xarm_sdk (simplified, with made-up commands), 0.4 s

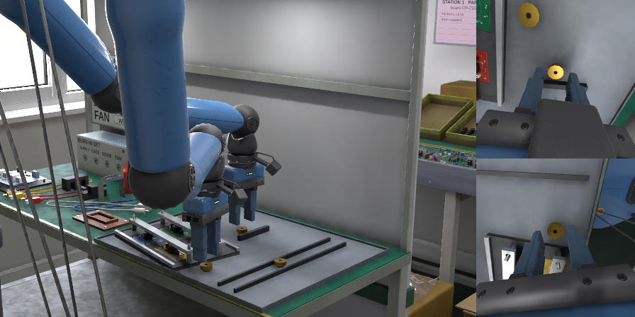R 401 5 46, 0 0 -100, -97 -22 0, 35. L 609 104 46, 0 0 -100, 100 -9 0, 35. Base. Camera -534 -978 572, 70 67 -24, 69 -72 0
right.set_servo_cartesian([400.8, 5.3, 46.1, 180.0, -0.1, -77.1])
right.set_gripper_position(316)
left.set_servo_cartesian([609.0, 104.5, 46.5, -180.0, -0.1, 85.1])
left.set_gripper_position(315)
base.move(0.0, 0.0, 0.0)

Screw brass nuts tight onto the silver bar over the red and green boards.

right.set_servo_cartesian([401.2, 5.2, 25.4, 179.9, -0.1, -77.1])
left.set_servo_cartesian([609.4, 104.4, 25.9, -179.9, -0.1, 85.1])
base.move(0.1, 0.1, 0.0)
